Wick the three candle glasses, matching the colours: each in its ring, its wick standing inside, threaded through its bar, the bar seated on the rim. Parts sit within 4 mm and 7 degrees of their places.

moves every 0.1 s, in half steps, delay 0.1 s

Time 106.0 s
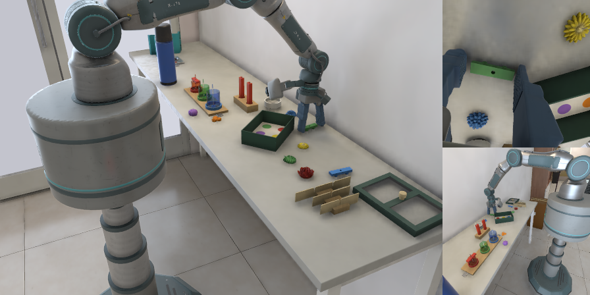C530 R567670566491599495412490453073e509540540

hold
hold
hold
hold
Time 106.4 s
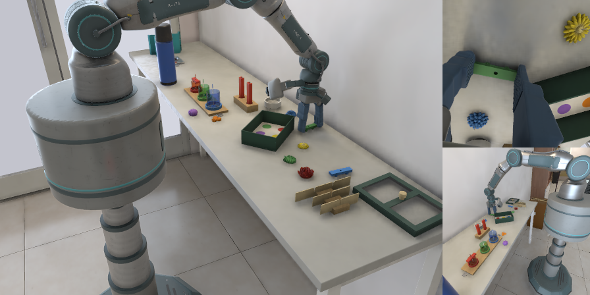C530 R567670566491599495412489453062e509540540

R498496499500500500493
R498488499500500500504
R498476499
R498458499
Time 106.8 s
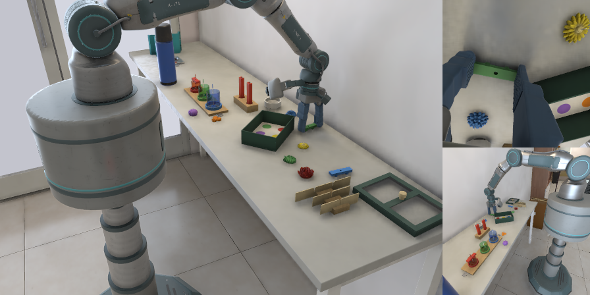C530 R567669566491599495412489453062e509539540

R498448499
R498454499
R497468497
R498482499
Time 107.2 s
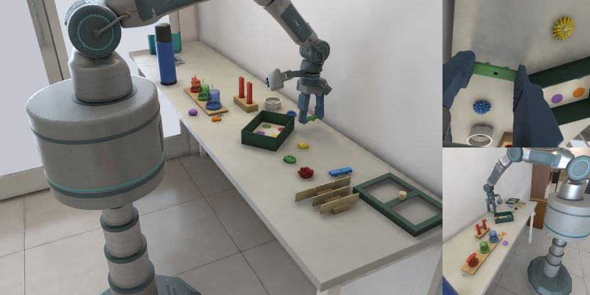C530 R567660566491599495412490453062e508531539

hold
hold
hold
R496482499
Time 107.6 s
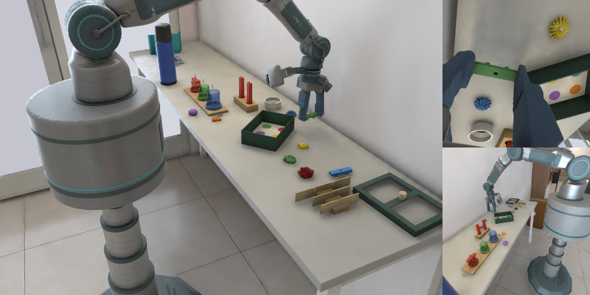C530 R567658566491599495412489453062e508531539

R490462503
R476442518500506500500
R460436533500514500500
R445442548500522500500
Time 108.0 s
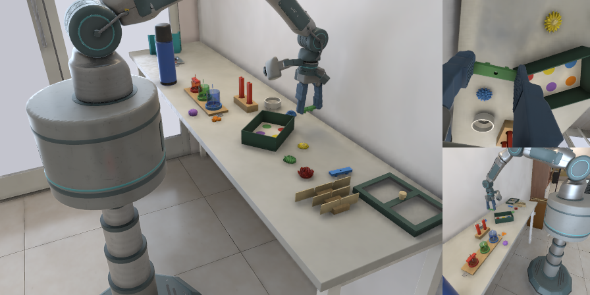C530 R564650569491599495411490456062e506524540

R435452555500528500500
R430464560501534502500
R428470561501538502500
R427478562501538502500
